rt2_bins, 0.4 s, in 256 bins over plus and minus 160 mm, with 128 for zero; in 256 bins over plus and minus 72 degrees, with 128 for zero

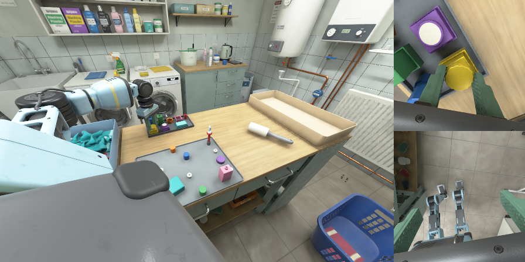R 387 -192 343, 0 0 -100, 0 -100 0, 110. L 394 655 50, 0 -1 -100, -90 -43 0, 38. Base. Head 47 38. Camera 177 63 470, 53 58 -62, 73 -68 0

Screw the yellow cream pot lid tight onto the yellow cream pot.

0 128 128 128 128 128 128 0 128 128 127 128 128 89 191 128 128 128 128 128
